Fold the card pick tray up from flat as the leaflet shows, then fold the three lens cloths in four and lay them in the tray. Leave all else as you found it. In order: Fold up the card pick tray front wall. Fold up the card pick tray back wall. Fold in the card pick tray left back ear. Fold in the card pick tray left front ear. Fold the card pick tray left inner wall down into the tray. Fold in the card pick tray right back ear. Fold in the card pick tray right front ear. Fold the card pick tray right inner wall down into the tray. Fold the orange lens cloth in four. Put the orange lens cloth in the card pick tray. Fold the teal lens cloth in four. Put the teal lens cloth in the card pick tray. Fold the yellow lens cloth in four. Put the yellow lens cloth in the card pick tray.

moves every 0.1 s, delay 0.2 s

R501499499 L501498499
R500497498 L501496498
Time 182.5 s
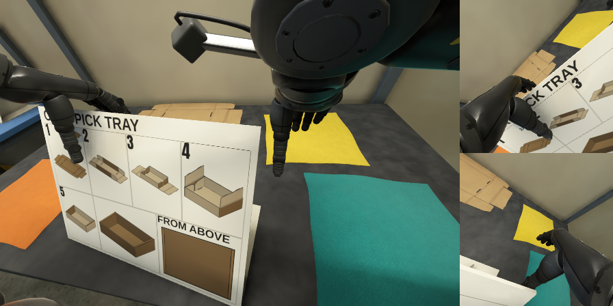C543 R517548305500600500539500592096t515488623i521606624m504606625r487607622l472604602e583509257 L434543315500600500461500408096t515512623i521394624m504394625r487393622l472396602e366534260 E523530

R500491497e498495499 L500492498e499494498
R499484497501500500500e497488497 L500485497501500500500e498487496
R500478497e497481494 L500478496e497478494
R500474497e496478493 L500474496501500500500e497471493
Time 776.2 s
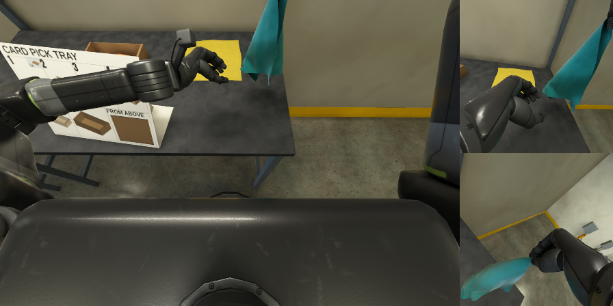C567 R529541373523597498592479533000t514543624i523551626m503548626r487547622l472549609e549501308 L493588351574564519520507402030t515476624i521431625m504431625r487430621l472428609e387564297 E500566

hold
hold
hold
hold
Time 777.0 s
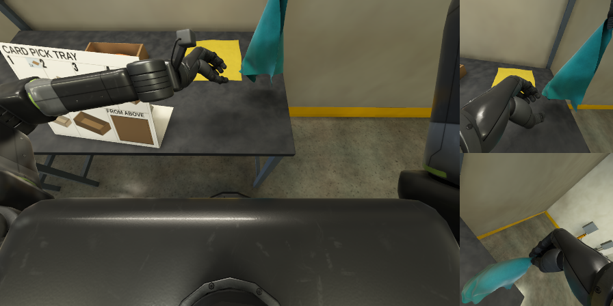C567 R529541373523597498592479533000t514543624i523551626m503548626r487547622l472549609e549501308 L493588351574564519520507402030t515476624i521431625m504431625r487430621l472428609e387564297 E500566

hold
hold
hold
hold
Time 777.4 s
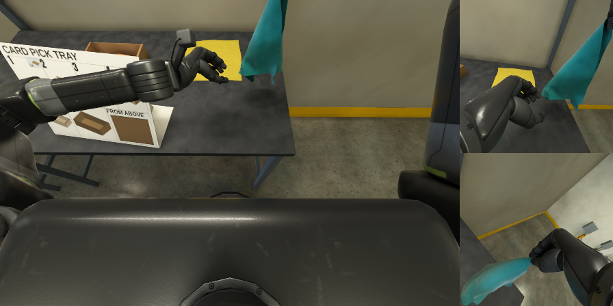C567 R529541373523597498592479533000t514543624i523551626m503548626r487547622l472549609e549501308 L493588351574564519520507402030t515476624i521431625m504431625r487430621l472428609e387564297 E500566

hold
hold
hold
hold
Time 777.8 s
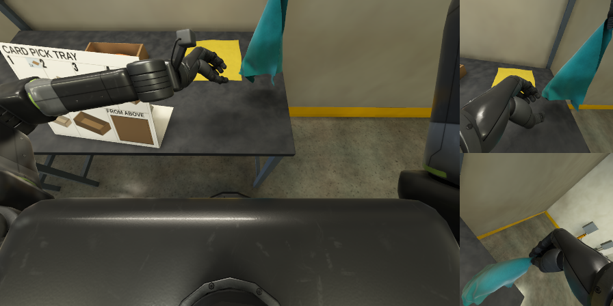C567 R529541373523597498592479533000t514543624i523551626m503548626r487547622l472549609e549501308 L493588351574564519520507402030t515476624i521431625m504431625r487430621l472428609e387564297 E500566

hold
hold
hold
hold
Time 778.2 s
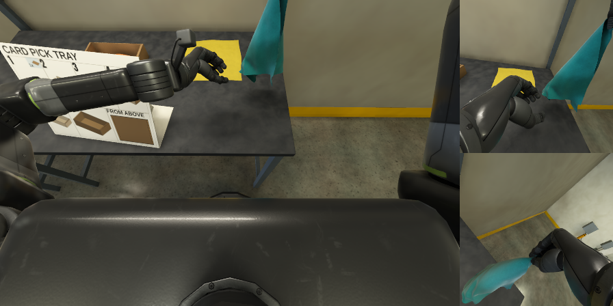C567 R529541373523597498592479533000t514543624i523551626m503548626r487547622l472549609e549501308 L493588351574564519520507402030t515476624i521431625m504431625r487430621l472428609e387564297 E500566

hold
hold
hold
hold
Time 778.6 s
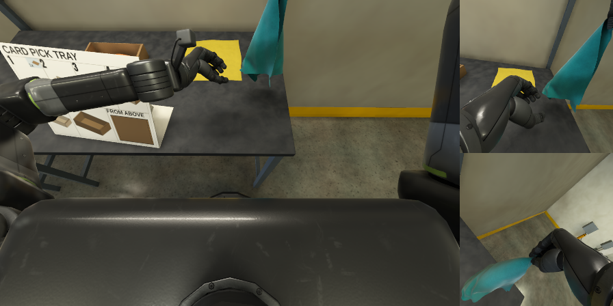C567 R529541373523597498592479533000t514543624i523551626m503548626r487547622l472549609e549501308 L493588351574564519520507402030t515476624i521431625m504431625r487430621l472428609e387564297 E500566

hold
Le501510498
Le503521496
Le506529494
Le507532493
Le508532492
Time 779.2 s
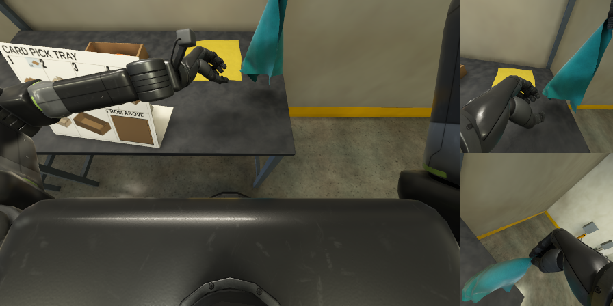C567 R529541373523597498592479533000t514543624i523551626m503548626r487547622l472549609e549501308 L493588351574564519520507402030t515476624i521431625m504431625r487430621l472428609e387567296 E500566

Le510533491
Le512533491
L503500498500502499500t500499500r500501500l500501500e509525492
L507501496500507499500t501493499i500503500m500501500e503511495
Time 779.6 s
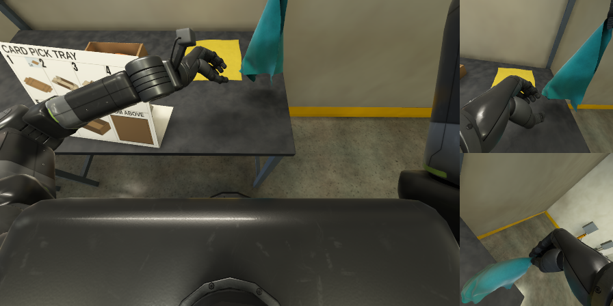C567 R529541373523597498592479533000t514543624i523551626m503548626r487547622l472549609e549501307 L493588351574564519520506402030t515476624i521431625m504431625r487430621l472428609e390579293 E500566

L510500495500512498500t500498500i500500501m499500500
L511501495499514496500t501493499i500503500m500502500
L510501495499514495500t500503501i500499500m500501500
L510501495499513494500
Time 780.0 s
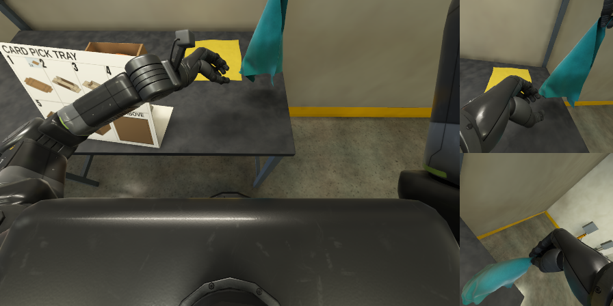C567 R529541373523597499592479533000t514543624i523551626m503548626r487547622l472549609e549501308 L495589350576563513512506401025t515472624i521432625m504431625r487431621l472429609e392585291 E500566

L510500494500512493500t499504501i500499500m500499500
L511501494500512492500
L511502493500511491500
L510502494500510490500
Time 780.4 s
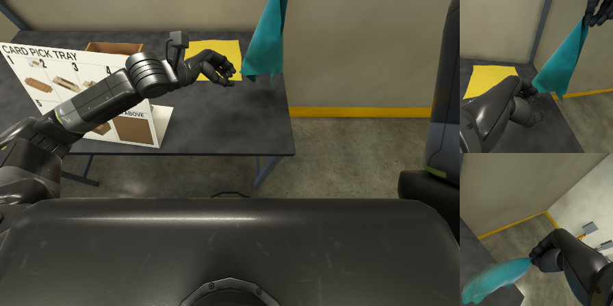C567 R529541373523597498592479533000t514543624i523551626m503548626r487547622l472549609e549501308 L499589347582557498495505400027t515474624i521431625m504432625r487431621l472429609e390584290 E500566

L510502494500509489500
L510502494501508489500
L511502493501507488500
L511502493501506487500
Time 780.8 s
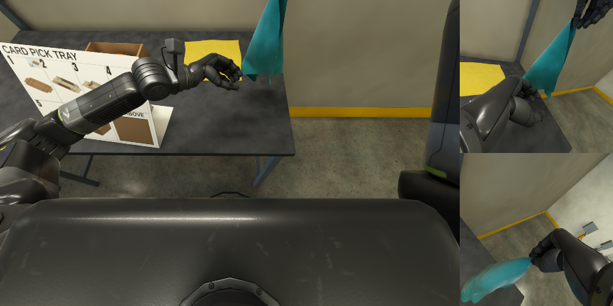C567 R529541373523597498592479533000t514543624i523551626m503548626r487547622l472549609e549501308 L503590345588546486481506402028t515474625i521432625m504431625r487431621l472429609e389584290 E500566

L511502493501505487500e500493505
L510501494502504489500e499484510
L509501494501503490500e499466519
L508502496501501489500e502464522
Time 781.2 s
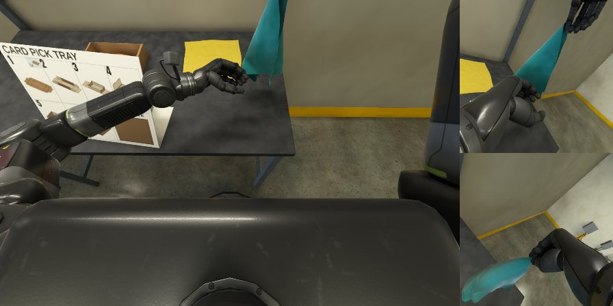C567 R529541373523597498592479533000t514543624i523551626m503548626r487546622l472549609e549501308 L507590342593531479475511404028t515474625i521432625m504431625r487431621l472429609e389583290 E500566

L508502495501500488500e506478517
L508504493501499487500
L508505491501499486500
L507508490500497486500
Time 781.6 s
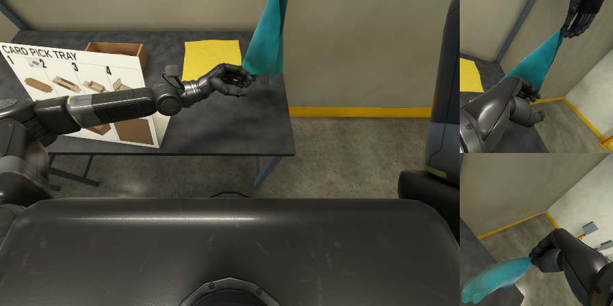C567 R529541373523597498592479533000t514543624i523551626m503548626r487547622l472549609e549501308 L510591341596518478475517405028t515474625i521432625m504431625r487431621l472429609e390573297 E500566

L505509491500496486500
L504510490499494487500
L503510491499493488500
L503510490498492488500
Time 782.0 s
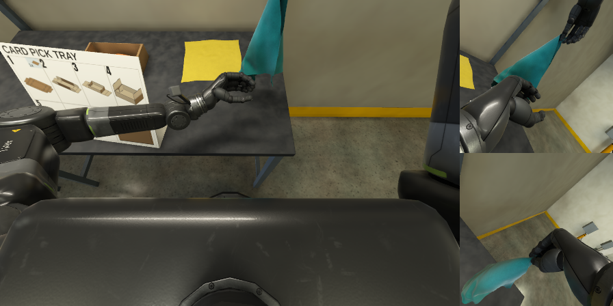C567 R529541373523597498592479533000t514543624i523551626m503548626r487547622l472549609e549501308 L512593338598500481481521404028t515474625i521432625m504431625r487431621l472429609e393580296 E500566

L503510490498491488500
L503511489497489489500
L504511490496488490500e513528485
L504510489496488491500
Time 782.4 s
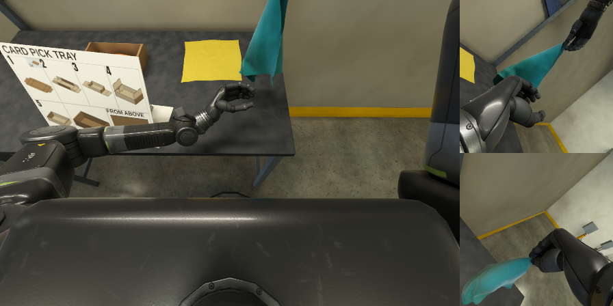C567 R529541373523597498592479533000t514543624i523551626m503548626r487547622l472549609e549501308 L513597335598484491495521402028t515474625i521432625m504431625r487431621l472429609e396591291 E500566

L504509489496487491500
L504509491496486492500
L505509493495485493500
L506507497496484495500
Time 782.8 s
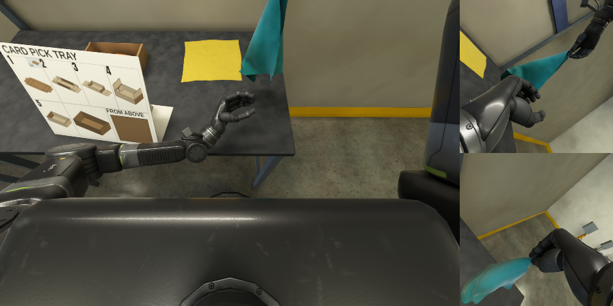C567 R529541373523597498592479533000t514543624i523551626m503548626r487547622l472549609e549501308 L514600332595471508513516402028t515474625i521432625m504431625r487431621l472429609e401602284 E500566

L507506501496483496500
L508504505496483497500
L509504505496482498500
L509503505496482500500e532517489
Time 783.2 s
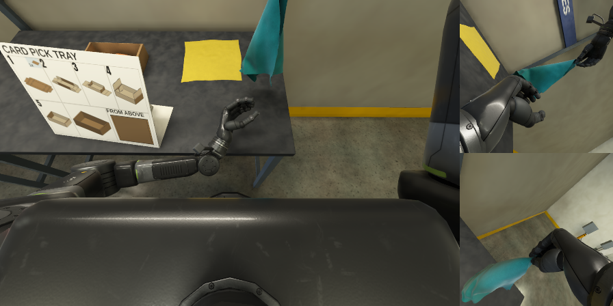C567 R529541373523597498592479533000t514543624i523551626m503548626r487546622l472549609e549501308 L516603332589465529534509406028t515474625i521432625m504431625r487431621l472429609e410612278 E500566

L508504505495481501500e533515490
L508503506494482502500
L509504506493481503500e535512492
L509502506494481504500e536509495
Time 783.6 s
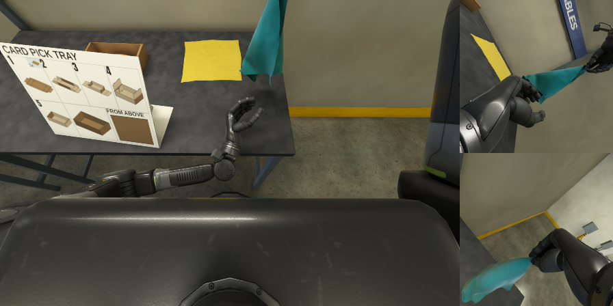C567 R529541373523597498592479533000t514543624i523551626m503548626r487547622l472549609e549501308 L518605336579467551556503417028t515474625i521432625m504431625r487431621l472429609e421619273 E500566

L509502505493481505500e537507495
L507501504495486505500
L504500502497493503500
L501500500499498501500
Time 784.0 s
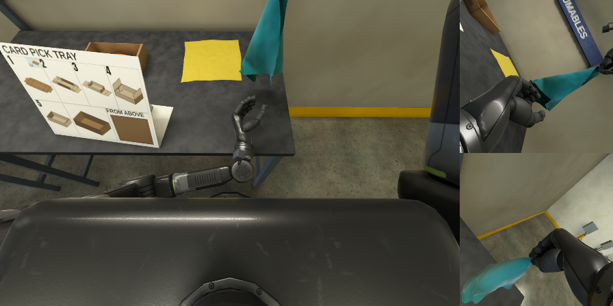C567 R529541373523597498592479533000t514543624i523551626m503548626r487547622l472549609e549501308 L521607339565476572574500433028t515474625i521432625m504431625r487431621l472429609e435623271 E500566

hold
hold
hold
hold
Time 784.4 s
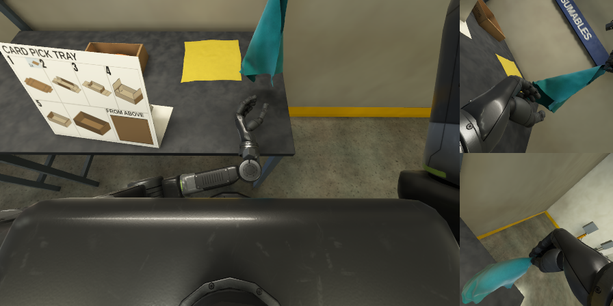C567 R529541373523597498592479533000t514543624i523551626m503548626r487546622l472549609e548501308 L521608340561480577579500438028t515474625i521432625m504431625r487431621l472429609e439623270 E500566

Le498496510
Le497492517
L500497501500498500500t500497500i500503500m500503500r500503500l500504500e500491519
L504491504500493500500t500496499i500501500m500501500e515495512
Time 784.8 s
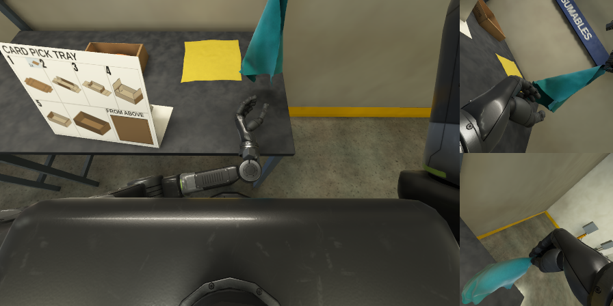C567 R529541373523597498592479533000t514543624i523551626m503548626r487547622l472549609e548501308 L522608340561479577579500438028t515474625i521432625m504431625r487431621l472429609e439623271 E500566

L508483507499487500500t501490498i500504499m500502500e531497508
L511478510499484500500t500498500i500501500m501500500e540494510
L512477511498482501500t500494499i500503500m500502500e542488515
L511478510498483501500t500504501i500500501e541483518
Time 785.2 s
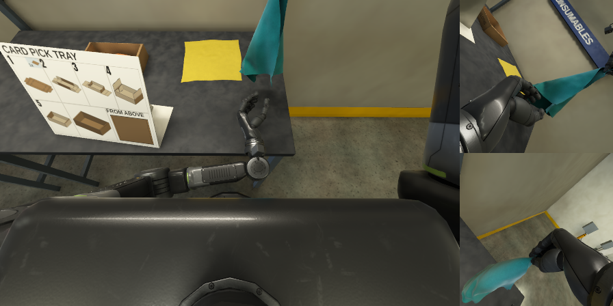C567 R529541373523597498592479533000t514543624i523551626m503548626r487546622l472549609e549501308 L523604342552480583585500447019t515468623i521435625m504433625r487434621l472432609e444621276 E500566

L511479510498484501500e538481520
L509484512499490500500t500505501i500499500e526481521
L508490515e515483520
L506493517e508486515
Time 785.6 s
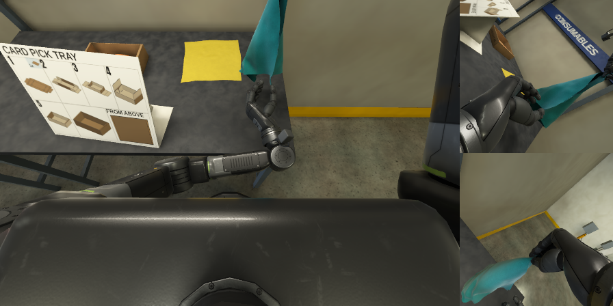C567 R529541373523597498592479533000t514543624i523551626m503548626r487546622l472549609e548501308 L526596347533482593594500467020t515470624i521435626m504435625r487434621l472432609e459615283 E500566

L505494517500500500500e507489510
L504495514e505491508
L502496511e503492509
L501496509e501492510
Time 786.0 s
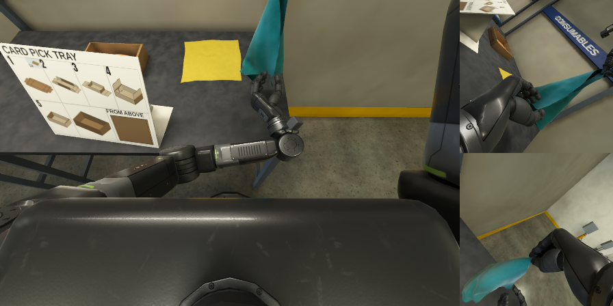C567 R529541373523597498592479533000t514543624i523551626m503548626r487546622l472549609e548501308 L529594354531482594595500469022t515471624i521435625m504435625r487434621l472432609e464609289 E500566

L500497508e501492509
L500498505
hold
hold
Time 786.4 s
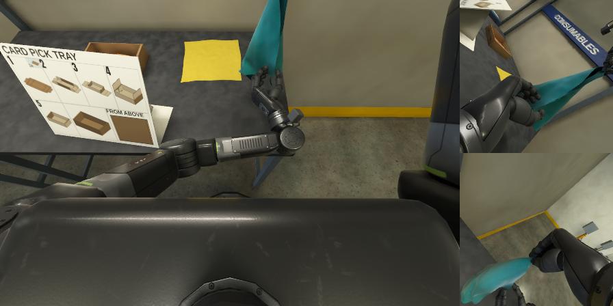C567 R529541373523597498592479533000t514543624i523551626m503548626r487547622l472549609e548501308 L530593358531482594595500469022t515472624i521435625m504435625r487434621l472432609e465606292 E500566

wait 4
L500499500t500496500i500504500m500503500r500504500l501504500
L501499500t500495500i500505500m500504500r500505500l501505500
Lt500495500i500505500m500505500r500505500l500505500
Lt500495500i500505500m500505500r500505500l500505500
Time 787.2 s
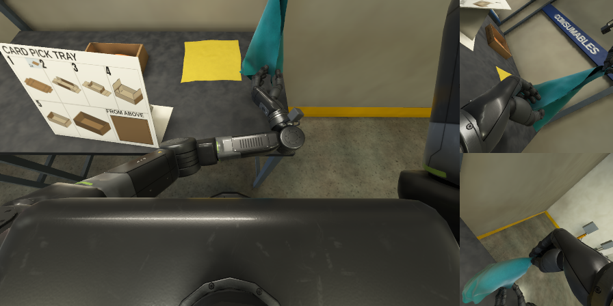C567 R529541373523597498592479533000t514543624i523551626m503548626r487547622l472549609e548501308 L530593358531483594595500469018t515470625i521437625m504436625r487436621l472434609e465606293 E500566

Lt500495500i500505500m500505500r500505500l500504500
Lt500495500i500505500m500505500r500505500l500505500
Lt500495500i500505500m500505500r500505500l500505500
Lt500495500i500506500m500505500r500505500l500505500
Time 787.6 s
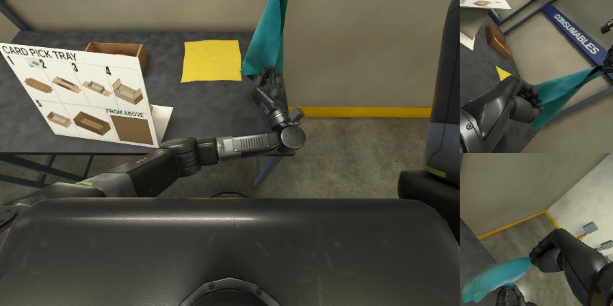C567 R529541373523597498592479533000t514543624i523551626m503548626r487546622l472549609e548501308 L530593358531483594595500469006t515464625i521443626m504443625r487443622l473441609e465606293 E500566

Lt500495500i500506500m500505500r500505500l500505500
Lt500493500i500507499m500505500r500505500l500505500
Lt500492499i500507498m500506500r500505500l500505500
Lt500493498m500502499
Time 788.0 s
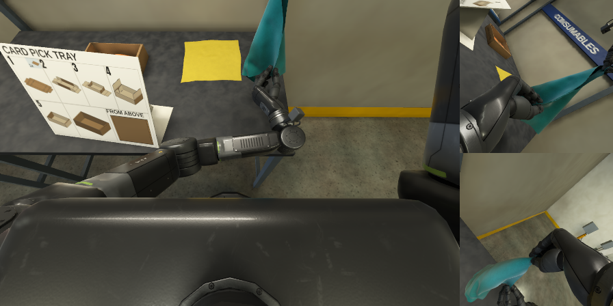C567 R529541373523597498592479533000t514543624i523551626m503548626r487546622l472549609e548501308 L530593358531483593595500469000t515462626i521446627m504448626r487449622l472447609e465606293 E500566

Lt501485495i499511496m501506497
Lt501479493i498513495m501507497
Lt501477493i498514495m501507497
hold
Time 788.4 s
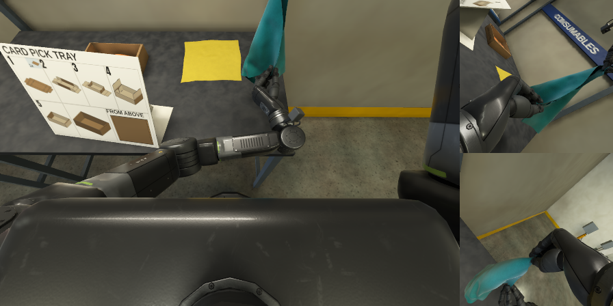C567 R529541373523597498592479533000t514543624i523551626m503548626r487547622l472549609e548501308 L530593358531483594595500469000t516461626i522447626m504449626r487453622l472451609e465606293 E500566

hold
hold
hold
hold
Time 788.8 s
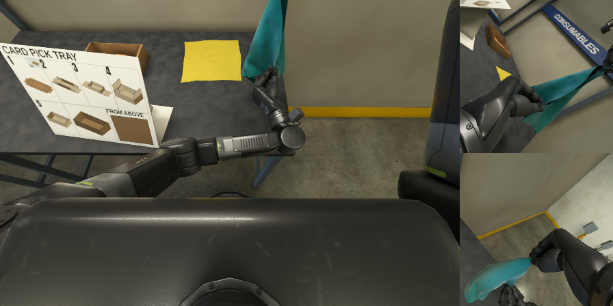C567 R529541373523597498592479533000t514543624i523551626m503548626r487547622l472549609e548501308 L530593358531483594595500469000t516461626i523447626m504449627r487453622l472451609e465606293 E500566

hold
L491497497500504500500
L483496496499509501500
L476496495498512501500
L476495495498512501500e454503507
L476495494498512501500e454500507
